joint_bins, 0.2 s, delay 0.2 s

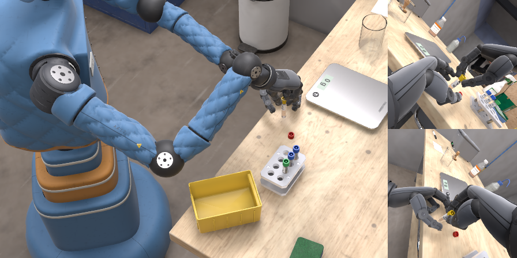R joints 65 37 -35 92 46 -84 19, 651 -269 76, 5 -1 -100, 98 20 5, 8, tips 17 33 123, 25 59 125, 6 55 125, -14 43 56. L joints 71 -14 -82 37 70 7 80, 651 -263 41, 2 -99 -10, -100 -2 0, 46, tips 17 -16 124, 26 -78 125, 6 -78 125, -13 -40 67. Torso joints 308. Camera 314 -1375 1409, 5 62 -78, 98 -17 -7

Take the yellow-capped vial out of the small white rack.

128 128 128 128 128 128 128 0 128 129 128 128 127 128 128 127 128 128 128 128 128 128 128 128 128 128 128 92 128 123 128 128 132 128 128 132 128 128 128 128 128
